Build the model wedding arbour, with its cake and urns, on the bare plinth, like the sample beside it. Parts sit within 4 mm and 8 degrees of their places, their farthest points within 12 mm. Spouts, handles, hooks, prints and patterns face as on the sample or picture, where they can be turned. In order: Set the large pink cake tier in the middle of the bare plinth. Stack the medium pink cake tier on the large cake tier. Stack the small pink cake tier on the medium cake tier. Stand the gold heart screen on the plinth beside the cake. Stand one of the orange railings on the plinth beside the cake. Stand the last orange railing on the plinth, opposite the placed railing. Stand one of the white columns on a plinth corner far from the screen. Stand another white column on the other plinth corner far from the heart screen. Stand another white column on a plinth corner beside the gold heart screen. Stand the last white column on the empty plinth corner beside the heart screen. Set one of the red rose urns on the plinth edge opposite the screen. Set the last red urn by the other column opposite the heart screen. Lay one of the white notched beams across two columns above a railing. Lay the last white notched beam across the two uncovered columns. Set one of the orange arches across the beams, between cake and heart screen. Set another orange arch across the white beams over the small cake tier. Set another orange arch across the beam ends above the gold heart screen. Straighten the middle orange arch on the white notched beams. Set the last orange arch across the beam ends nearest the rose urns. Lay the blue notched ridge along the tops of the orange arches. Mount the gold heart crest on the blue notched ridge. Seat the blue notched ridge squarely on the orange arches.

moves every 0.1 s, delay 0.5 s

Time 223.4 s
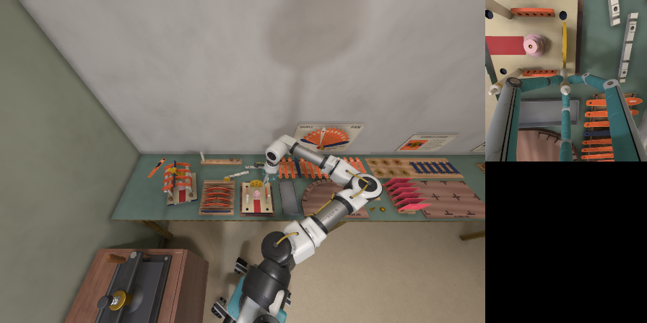C553 R537719374498600506550496587009t500488698i508504699m490506698e612641319 E441553

R501512499t500535484i456474471m543473473
R500512499t500534484i455473471
R500511499
hold
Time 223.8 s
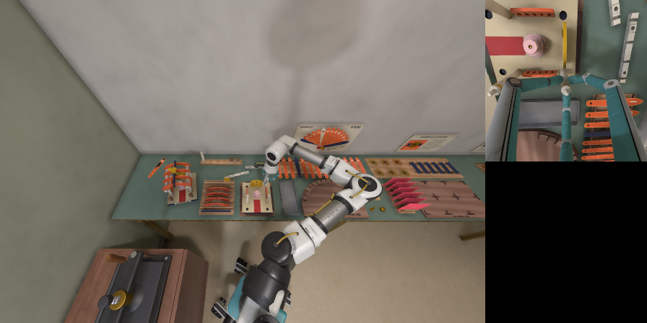C553 R537719375498600506550496587009t500489697i508505698m490507698e612641319 E441553

hold
R499512498
R498514498
hold
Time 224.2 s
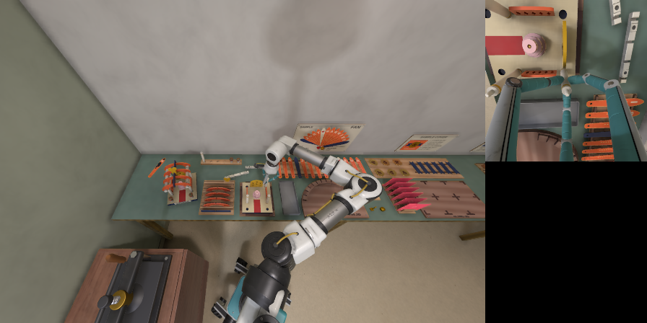C553 R537720375498600506550496587008t500490697i507505698m490507698e612641319 E441553

R499514498499500499500
hold
hold
hold
R500507499
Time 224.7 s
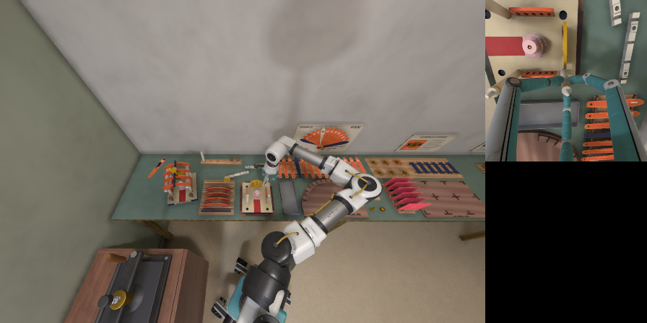C553 R537721375498600506550496587008t500490697i507505698m491508698e612641320 E441553

R500501499t500526489i465479480m534479482
R500500499t500509497i487492495m512492496
Rt500499500i500500501m500501500
Ri501501500m499501500
Rt500499500i501501500m499501500
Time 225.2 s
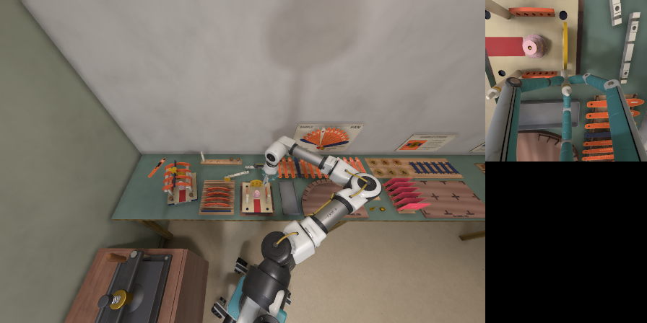C553 R537721375498600507550495586008t500490696i508505698m491508697e612641321 E441553

Rt500499500i501501500m499501500
Rt500495500i505503500m496502500
Rt500492501i508504500m494502500
Rt500493502m495501501
